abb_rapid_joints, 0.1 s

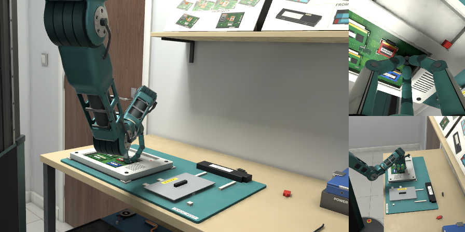R joints -70 27 90 35 -95 127, 183 462 43, 0 0 -100, 68 -73 0, 12, tips 0 -14 152, 12 7 153, -12 7 152. Torso joints 691. Base. Camera 214 -738 416, 10 98 -17, 99 -9 5
MoveAbsJ [-69.8,27.1,89.6,35.2,-94.8,126.7], vmax, fine, tool0;
g_MoveTo 11.8;
Set_thumb [0.0,-14.3,152.5];
Set_index [12.3,7.1,152.6];
Set_middle [-12.3,7.1,152.3];
Set_torso [691.1];
Set_base [0.0,0.0,0.0];

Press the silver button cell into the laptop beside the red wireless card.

MoveAbsJ [-69.8,27.4,90.2,35.2,-95.5,127.2], vmax, fine, tool0;
g_MoveTo 12.2;
Set_thumb [0.0,-14.4,152.3];
Set_index [12.4,6.6,152.6];
Set_middle [-12.3,7.3,152.5];
